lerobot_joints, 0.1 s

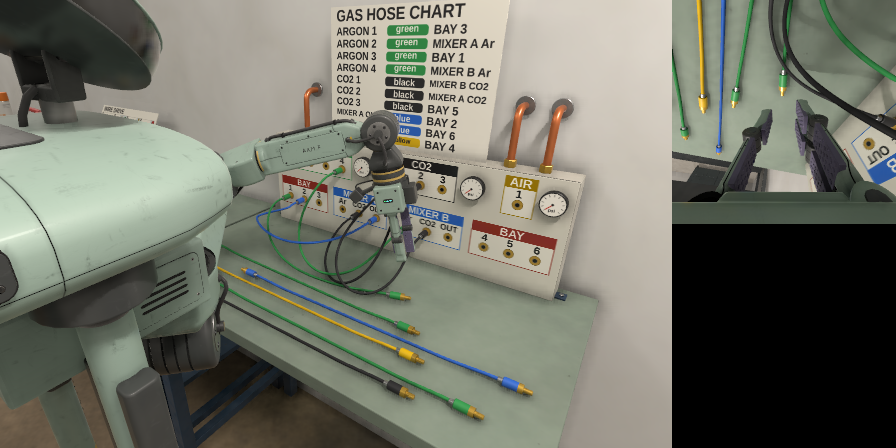R joints -49 106 69 107 -113 -92 5, 676 -110 124, 8 -21 -98, 94 35 0, 30. Torso joints 550. Base. Camera -8 -458 519, 73 55 -41, 60 -80 -1
{"j1.pos": -48.5, "j2.pos": 105.6, "j3.pos": 68.5, "j4.pos": 106.8, "j5.pos": -113.1, "j6.pos": -92.5, "j7.pos": 5.4, "grip.pos": 25, "t1.pos": 550.2, "forward.pos": 0.0, "left.pos": 0.0, "turn_left.pos": 0.0}

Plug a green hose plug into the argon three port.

{"j1.pos": -48.8, "j2.pos": 104.6, "j3.pos": 69.0, "j4.pos": 107.5, "j5.pos": -112.2, "j6.pos": -91.9, "j7.pos": 6.1, "grip.pos": 25, "t1.pos": 550.4, "forward.pos": 0.0, "left.pos": 0.0, "turn_left.pos": 0.0}
